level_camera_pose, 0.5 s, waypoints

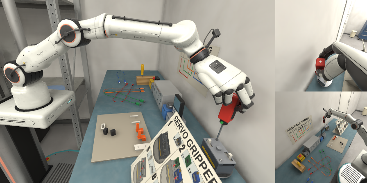R 353 234 432, 51 84 18, 33 1 -94, 36, tips 16 39 175, 34 94 177, 9 99 179, -14 61 79, -31 59 72. Base. Camera 518, 2 44 90, 100 -4 0
R588559358551584518533501406036t500500500i500500500m500500500r500500500l500500500 B500500500

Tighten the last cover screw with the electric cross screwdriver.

R588559357546585526548501412021t513526493i498490497m498481493l501500500
